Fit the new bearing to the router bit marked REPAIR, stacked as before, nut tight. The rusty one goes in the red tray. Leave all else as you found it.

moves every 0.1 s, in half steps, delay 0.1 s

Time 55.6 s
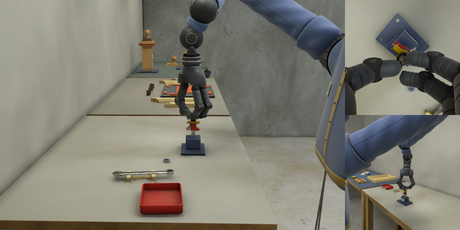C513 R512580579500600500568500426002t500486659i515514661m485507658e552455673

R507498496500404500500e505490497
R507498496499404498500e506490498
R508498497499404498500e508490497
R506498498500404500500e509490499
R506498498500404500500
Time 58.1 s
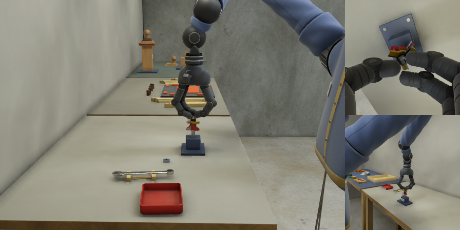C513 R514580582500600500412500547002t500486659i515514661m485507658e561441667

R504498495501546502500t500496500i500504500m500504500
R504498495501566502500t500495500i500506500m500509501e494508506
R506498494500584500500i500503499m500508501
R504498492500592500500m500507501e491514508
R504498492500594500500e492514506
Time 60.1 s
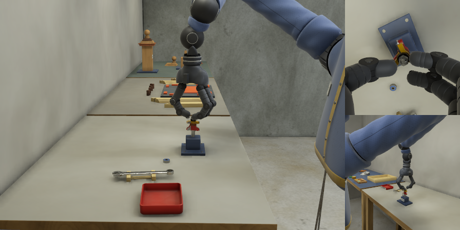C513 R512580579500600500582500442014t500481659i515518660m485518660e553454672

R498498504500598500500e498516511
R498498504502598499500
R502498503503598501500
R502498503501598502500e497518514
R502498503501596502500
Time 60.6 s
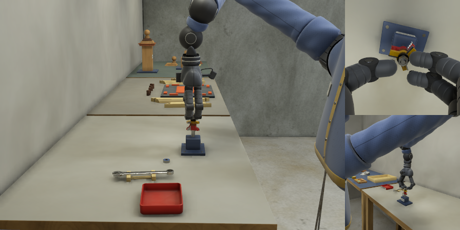C513 R511580581500600500503500400014t500481659i515518660m485518660e551458675

R504496502500596500500e500514514
R506498501500596500500
R507498503501594502500e499516513
R507500503501592502500
R506498498500568500500
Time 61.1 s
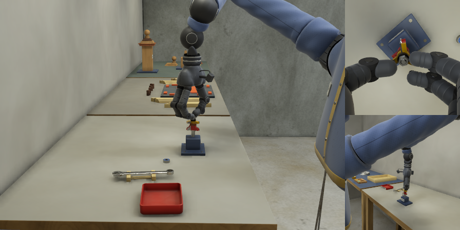C513 R512580582500600500418500442014t500481659i515518660m485518660e551462679

R503498498500532500500e501504504
hold
hold
Rt500501500i500499500m500499500
R501496497500496500500t500505500i500495500m500495500
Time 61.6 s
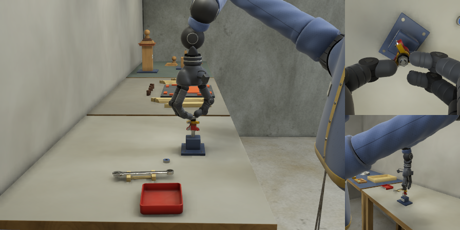C513 R512580582500600500411500454014t500481659i515518660m485518660e551462679

R501496497500494500500
R501496497500492500500t500504500i500495500m500495500
R502496496500492500500t500504500i500494500m500495500
R501496497500490500500t500499500i500498500m500495500
R501498497500486500500i500499499m500495500
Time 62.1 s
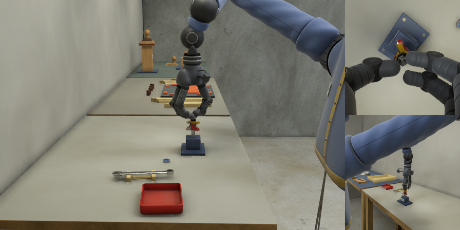C513 R512579582500600500414500449004t500486660i515513662m485511660e551462679

R501498497500466500500t500502498i500497498m500500499
R501498497500444500500t500504498i500496498m500500499e502494496
R499496496500424500500t500505497i500495497m500500498
R498496494500410500500i500494497m500499499
R500498493500404500500e502490492
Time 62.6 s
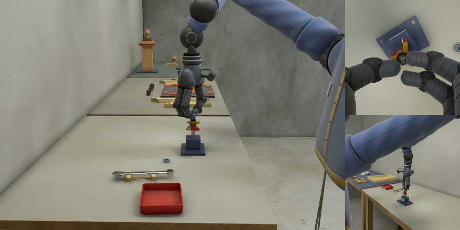C513 R511579582500600500448500415003t500486659i515514661m485508659e551460678

R500498493500404500500t500505497i500493496m500498499
R500498493500404500500e503488491
R502498492500404500500m500499500
R502498492500404500500e502490492
R503498491500404500500
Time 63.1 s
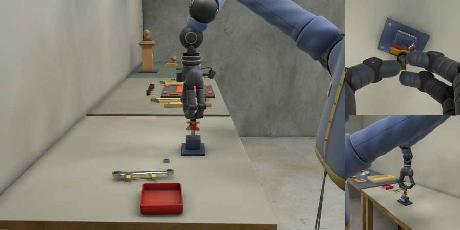C513 R511579580500600500535500406002t500486658i515514661m485507658e552457675

R504498492500402500500e504488492
R504498492500404500500e506486494
R506498494500404500500e506488494
R506498494500404500500e505490497
R507498496500404500500e507490496
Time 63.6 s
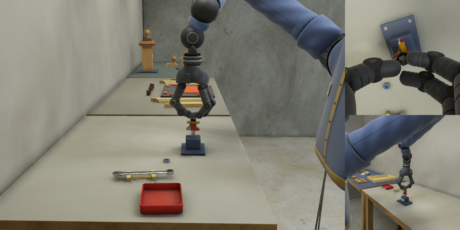C513 R512579579500600500596500471002t500486658i515514661m485507658e553453672

R508498497500404500500e508490497
R508498497499404498500e509490499
R506498498499404498500e507490500
R507498500500404500500
R507498500500404500500e510490501
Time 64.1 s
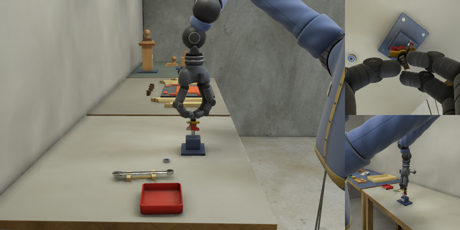C513 R514579579501600500582500557002t500486658i515514661m485507658e555449670

R506498501500404500500
R505498504500402500500e510490501
R504498502500404500500
R502498503499404498500e510490501
R502496503499404498500
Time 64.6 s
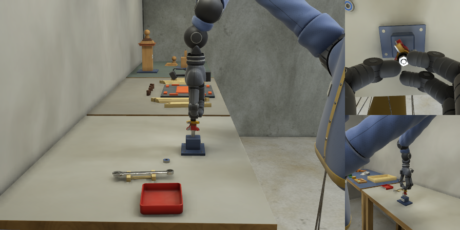C513 R515579580500600500506500600001t500487658i515515661m485507658e558445669

R501496504500404500500
R499498503500406500500e508490497
R499498503500408500500
R497498502500408500500e507490496
R498498501500420500500
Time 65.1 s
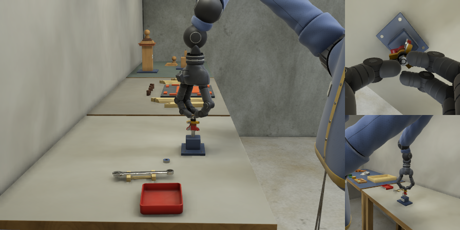C513 R514579582500600500426500567002t500486658i515514661m485507658e560442668

R500498500500454500500
hold
hold
hold
hold
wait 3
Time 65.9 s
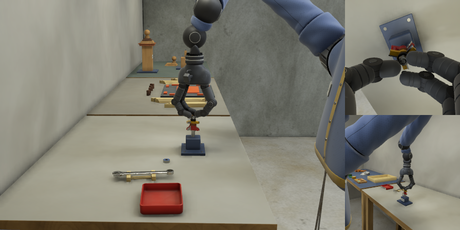C513 R514579582500600500410500543002t500486658i515514661m485507658e561440667

R502498499500506500500t500503499i500494497
R503498498500514500500t500501500i500499500
R503498498500530500500t500499500i500501500m500501500
R505498497500550500500t500497500i500503500m500503500e496506505
R506498494501570502500t500496500i500504500m500504500
R506498491501586502500t500495500i500505500m500508501
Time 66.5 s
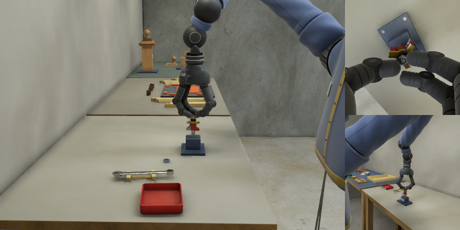C513 R514579582500600500422500562003t500485659i515515661m485508658e561441668

R503498491500592500500t500497500i500502499m500508501e491516508
R502498492500594500500m500506501e492514506
R502498492500596500500
R502498492500594500500e488518508
R500498493501594502500m500501501
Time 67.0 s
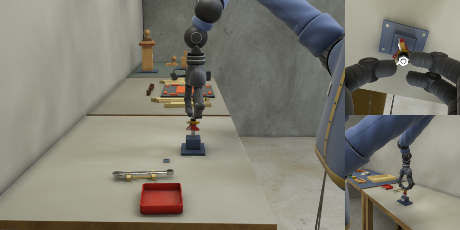C513 R515579580500600500495500600014t500481659i515518660m485517659e559445669

R500498493503594501500e489514505
R499498491500594500500
R497498492500594500500e490516507
R497498495500598500500e492514506
R495498496501598502500
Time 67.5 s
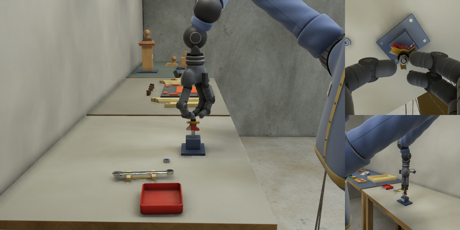C513 R514579579500600500574500567014t500481659i515518660m485517660e556448670

R495498496501598502500
R496498498500598500500e490518507
R494498499500596500500
R494498499501598502500e493516507
R497498499502598499500
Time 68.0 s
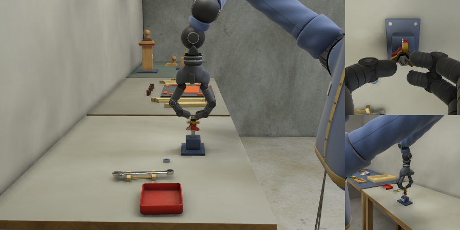C513 R512579579500600500598500481014t500481659i515518660m485517660e554452672

R498498501502598499500e493518512
R498498504501598502500
R499498503501598502500e497516514
R501498504500598500500
R502498503500598500500e497518514
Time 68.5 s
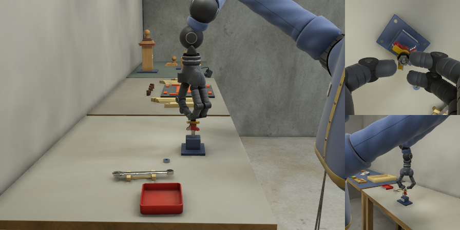C513 R511579580500600500544500410014t500481659i515518660m485517660e552456674

R502498503501600502500
R502498503503596501500e495516511
R504498502500594500500
R506498501500594500500e500514514
R507498503500594500500
